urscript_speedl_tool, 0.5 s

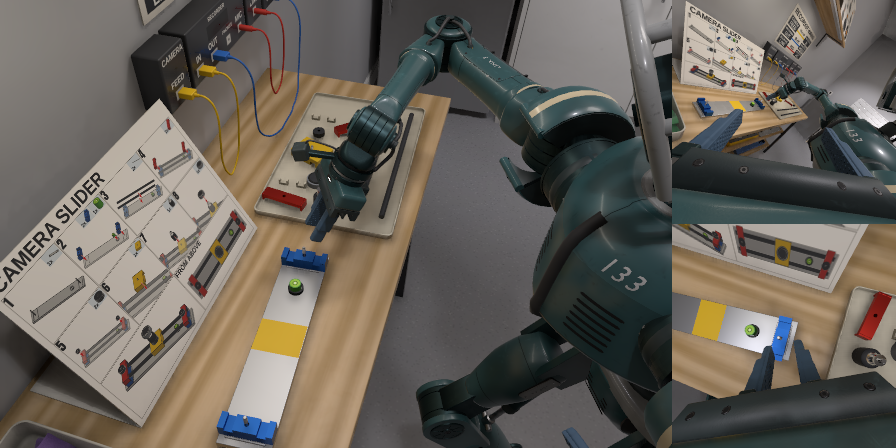R -32 698 680, -42 90 -9, -24 -2 97, 28. L 150 485 177, -33 13 94, 84 -42 35, 110. Base. Camera 792, 0 71 70, 100 0 0

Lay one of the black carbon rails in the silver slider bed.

speedl(in_tool([-0.090, 0.111, -0.036, 0.28, -0.18, -0.66]), a=5) # right
rq_move(189) # right
speedl(in_tool([0.000, 0.000, 0.000, 0.00, 0.00, 0.00]), a=5) # left
rq_move(0) # left
set_base([0.000, 0.000, 0.000])
